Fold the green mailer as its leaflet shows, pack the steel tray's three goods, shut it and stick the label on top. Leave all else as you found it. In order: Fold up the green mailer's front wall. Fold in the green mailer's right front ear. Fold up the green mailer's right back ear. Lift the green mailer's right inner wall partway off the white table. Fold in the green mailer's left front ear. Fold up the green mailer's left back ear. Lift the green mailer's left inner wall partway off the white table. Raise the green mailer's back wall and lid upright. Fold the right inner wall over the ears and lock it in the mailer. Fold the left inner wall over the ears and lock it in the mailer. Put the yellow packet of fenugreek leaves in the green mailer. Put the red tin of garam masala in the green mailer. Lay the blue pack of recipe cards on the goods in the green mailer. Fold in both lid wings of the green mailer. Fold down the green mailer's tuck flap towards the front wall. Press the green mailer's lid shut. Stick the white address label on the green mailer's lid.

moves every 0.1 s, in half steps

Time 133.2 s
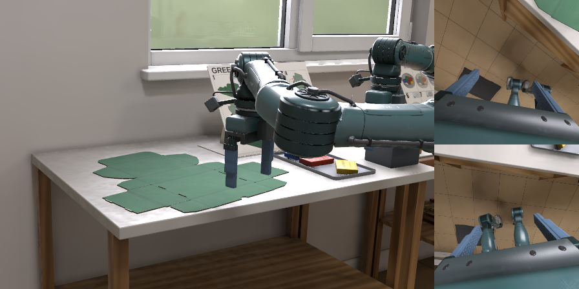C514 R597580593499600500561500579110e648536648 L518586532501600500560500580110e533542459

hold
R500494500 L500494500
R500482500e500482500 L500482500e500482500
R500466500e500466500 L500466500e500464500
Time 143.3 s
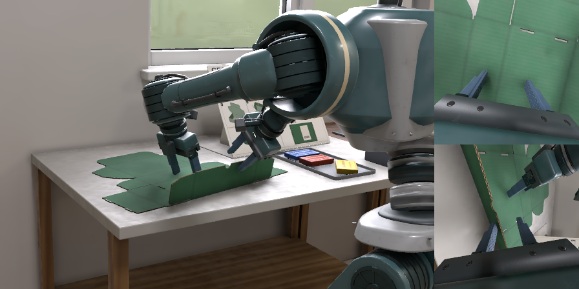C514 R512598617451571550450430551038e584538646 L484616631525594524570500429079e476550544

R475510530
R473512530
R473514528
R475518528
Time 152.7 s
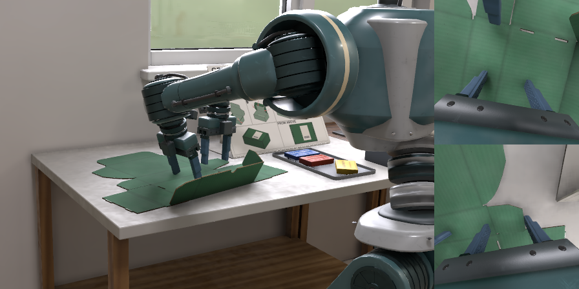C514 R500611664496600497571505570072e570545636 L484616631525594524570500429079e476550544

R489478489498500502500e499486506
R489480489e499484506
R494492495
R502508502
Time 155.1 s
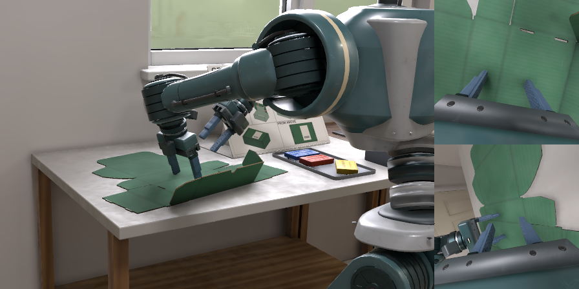C514 R493597657438570463550571550048e596555646 L484616631525594524570500429079e476550544

R478506482
R480510482500500500491
R478514480
R476516478
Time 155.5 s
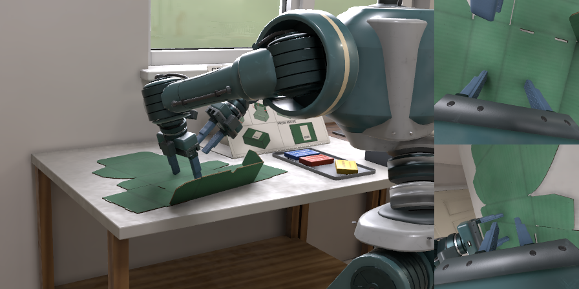C514 R489599653438569463550571550035e592556644 L484616631525594524570500429079e476550544

R476518480
R478522482
R482524482
R483522484
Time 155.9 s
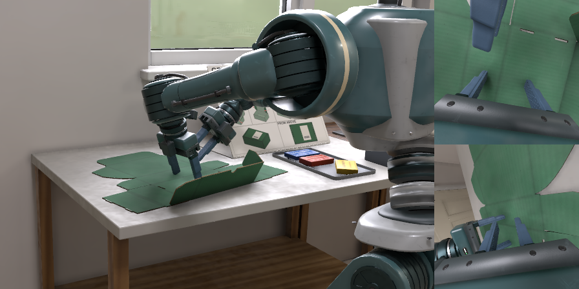C514 R484604648438570463550571550035e589558642 L484616631525594524570500429079e476550544

R489514491
R494508497
R500504502
hold
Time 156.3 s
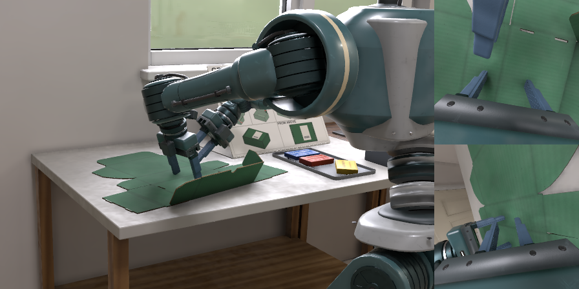C514 R483605648438570463550571550035e587559641 L484616631525594524570500429079e476550544

R502498504500500500503
R511480513503500494500
R522464524507498489506
R525474528512496481500e504458518
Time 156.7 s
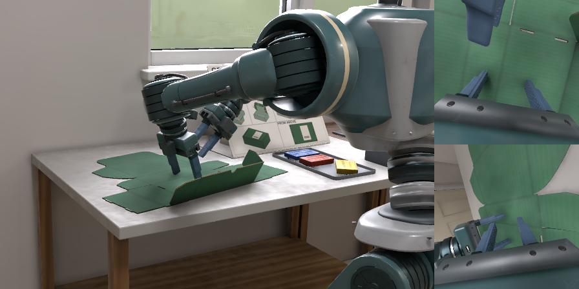C514 R487600651443574465554566553043e589556643 L484616631525594524570500429079e476550544

R524494526517496473507
R524504524517498471500
R524506526517496471506
R525506528519496470500
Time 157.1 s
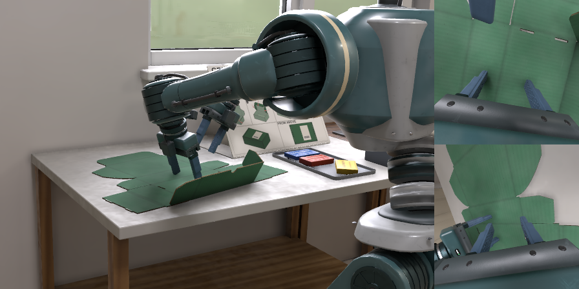C514 R492600656461588475564546562056e585548645 L484616631525594524570500429079e476550544

R526506526519496470506
R527506529519496470500
R525506528519496470506
R524506524519496470500
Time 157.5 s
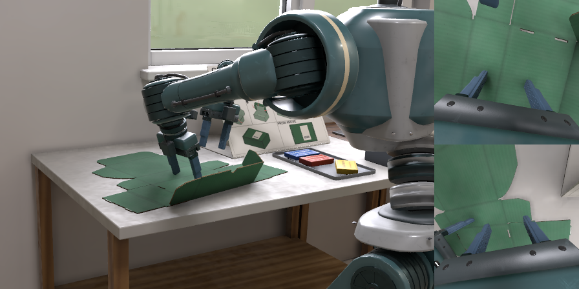C514 R498601662483598488570521569068e579542643 L484616631525594524570500429079e476550544

R522510522517498471500
R516530520512498481500
R511552513507498491500
R507554509
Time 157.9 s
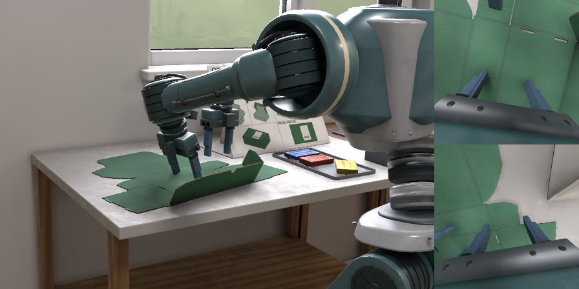C514 R502608665495600496571507570068e573542640 L484616631525594524570500429079e476550544

R502542504500500498500
R498536500
R498534500
R500522502
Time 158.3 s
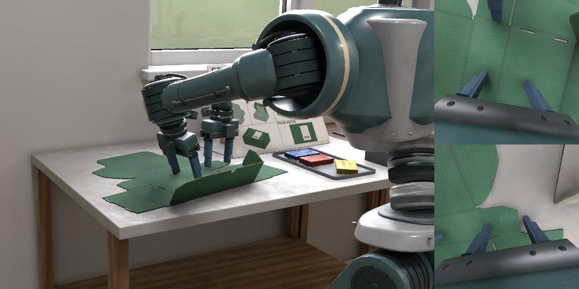C514 R502614666496600496571506570068e571546637 L484616631525594524570500429079e476550544

hold
R500510500500500500503
R500508500500500500503
hold
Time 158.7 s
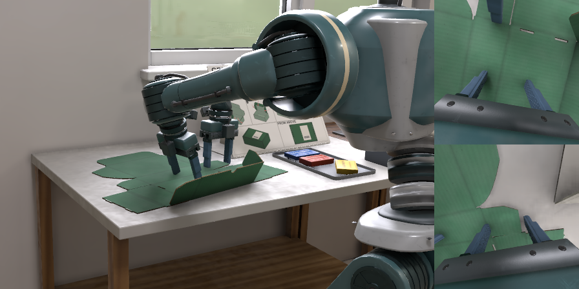C514 R501614665496600497571505571071e571546637 L484616631525594524570500429079e476550544

R500508502498500502500
hold
hold
R494506495
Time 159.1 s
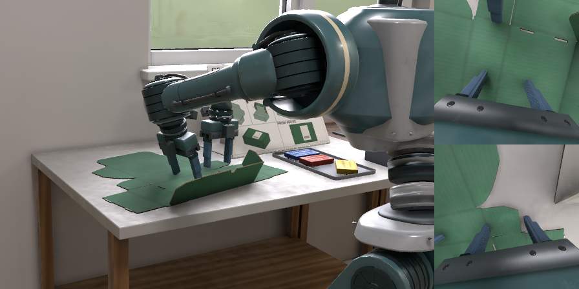C514 R501614665496600497571505570071e571546637 L484616631525594524570500429079e476550544

R487502491
R485502487
R487502491
R493502493
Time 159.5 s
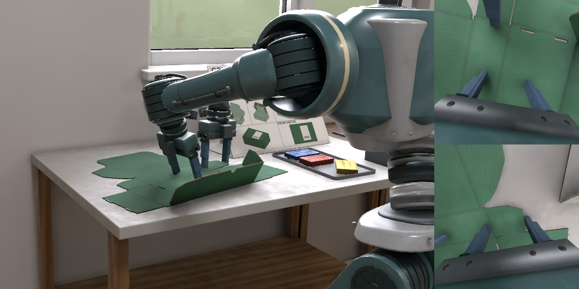C514 R500614664496600497571505570072e570546636 L484616631525594524570500429079e476550544

R493502493498500502497
R494500495
R493496493
R493490493
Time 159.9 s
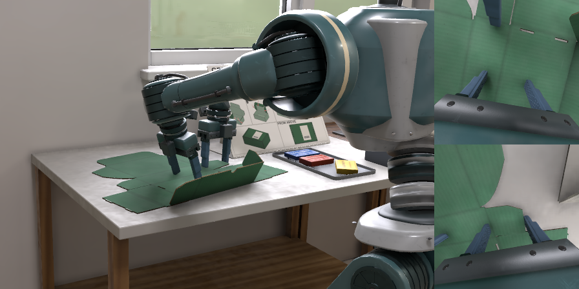C514 R500614664496600497571505570070e570546636 L484616631525594524570500429079e476550544

R491488493e500486504
R491484491
R491480491
R489480489
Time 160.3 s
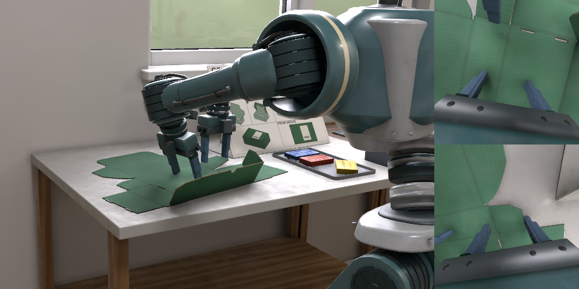C514 R499610664496600497571505570070e570543637 L484616631525594524570500429079e476550544

R489482491
R496492496
R504506504
R507524509
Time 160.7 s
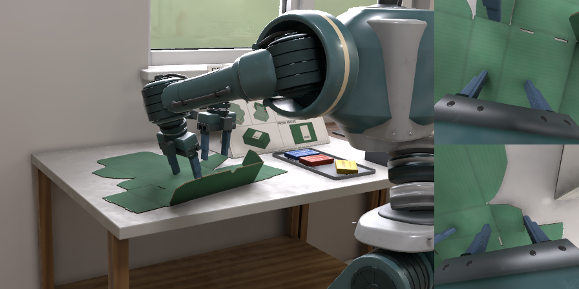C514 R500609664495600496571506570069e571543638 L484616631525594524570500429079e476550544

R505532509
R502528502
R498520500
R498512500
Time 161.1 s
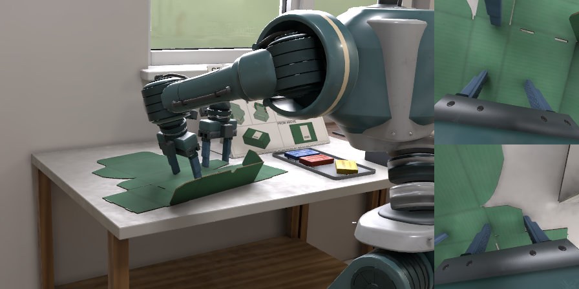C514 R500614664495600496571506570069e570545637 L484616631525594524570500429079e476550544

hold
hold
R494502497
R491500493498500502500
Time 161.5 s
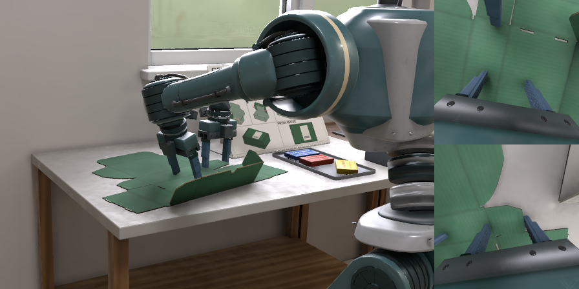C514 R500614664496600496571506570070e570546636 L484616631525594524570500429079e476550544

R489496493491500513500
R491488493484500525500
R493482493479500532500
R493480493479502534500
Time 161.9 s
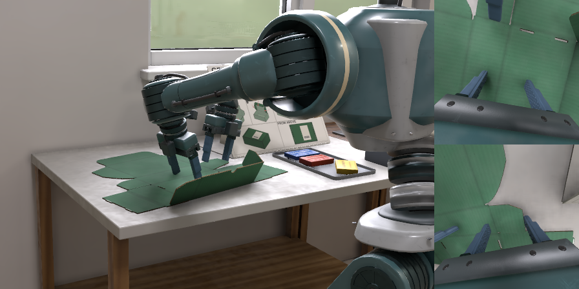C514 R500611664478597486569526568070e578547641 L484616631525594524570500429079e476550544

R493478493479502534500
R493474493477504534500
R493472493477504534500
R491472491477504534500
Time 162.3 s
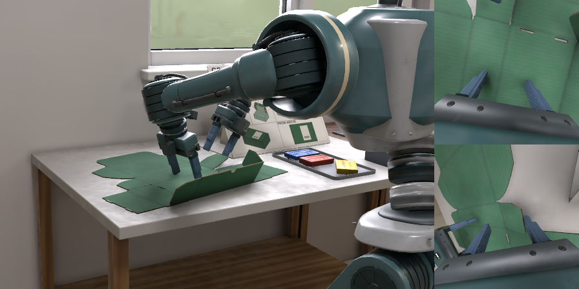C514 R499605663455585472561551560070e590551646 L484616631525594524570500429079e476550544

R491470491479504532500e537516507
R489468491479504528497e532512505
R481470484484504521500
R474476478489504515486
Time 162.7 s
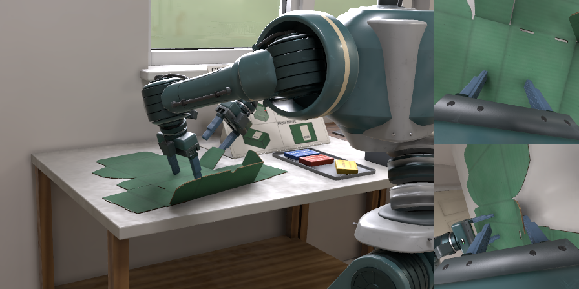C514 R496599660440571464551569551063e596554647 L484616631525594524570500429079e475550544

R472486475
R474500478498500502481
R476506480
R480510482500500500491
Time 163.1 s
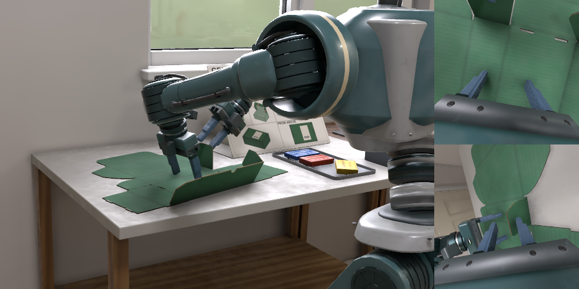C514 R491598655439570463550571550036e594555645 L484616631525594524570500429079e475550544

R478512480
R474516476
R476520478
R480524482
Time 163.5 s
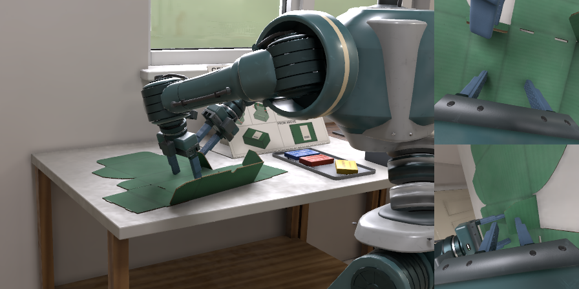C514 R486601650438570463550571550035e591557644 L484616631525594524570500429079e475550544

R481526484
R483524484
R489516491
R494506497
